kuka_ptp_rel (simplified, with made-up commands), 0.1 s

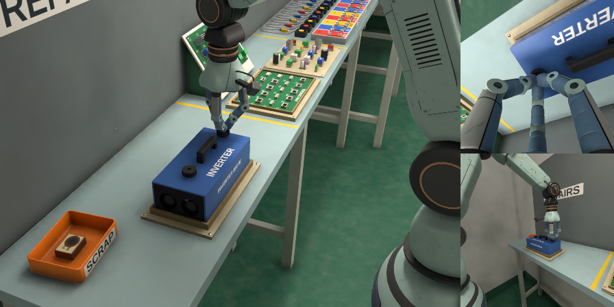R joints 16 8 107 4 54 -50, 406 -114 109, 0 0 -100, 84 54 0, 0, tips 0 -7 144, 7 2 144, -5 4 144. Torso joints 148. Base. Camera 48 700 613, 33 -77 -54, -92 -39 0

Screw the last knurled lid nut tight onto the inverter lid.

PTP_REL {A1 -0.07, A2 -0.05, A3 0.10, A4 -0.11, A5 -0.13, A6 12.95}
